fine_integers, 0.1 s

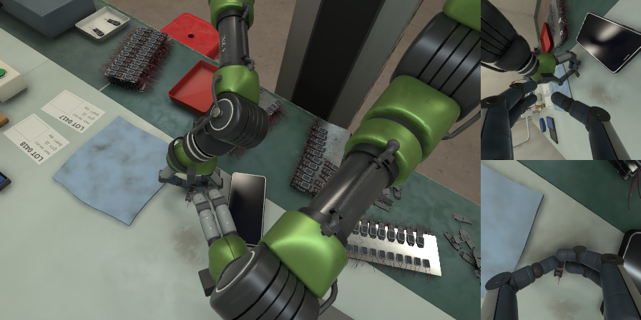R 392 -72 0, 1 -3 -100, -59 81 -3, 2, tips 0 -12 129, 12 2 128, -12 13 131. L 474 31 131, -50 -71 -50, 29 41 -87, 22, tips 0 -5 137, 12 -44 147, -12 -44 147. Camera 637 151 621, -49 -25 -84, -56 82 9
39235,-7248,-14,-9740,29825,-486,232,0,-1189,12875,1151,246,12769,-1151,1261,13077,47375,3081,13116,-7490,-23741,13695,2153,0,-528,13708,1151,-4377,14668,-1152,-4406,14676

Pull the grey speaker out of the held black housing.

39140,-7263,-63,-9754,29840,-502,0,0,-294,12373,1151,187,12737,-1151,430,12673,47383,3086,13113,-7489,-23740,13696,2158,0,-541,13700,1152,-4377,14656,-1151,-4379,14665
